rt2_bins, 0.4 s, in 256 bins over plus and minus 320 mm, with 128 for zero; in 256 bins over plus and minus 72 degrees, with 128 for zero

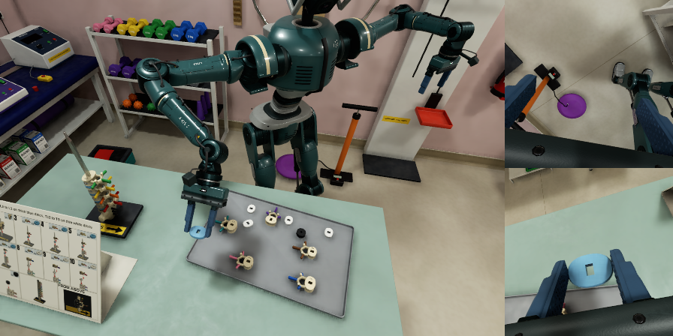R 409 -580 215, 50 -50 -71, -70 -71 0, 47. L 294 469 313, 1 0 -100, 0 -100 0, 110. Base. Camera 820 -665 840, -61 36 -70, 49 87 2

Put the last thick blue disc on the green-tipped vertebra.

0 59 71 167 128 127 41 158 128 128 128 128 128 128 0 128 128 128
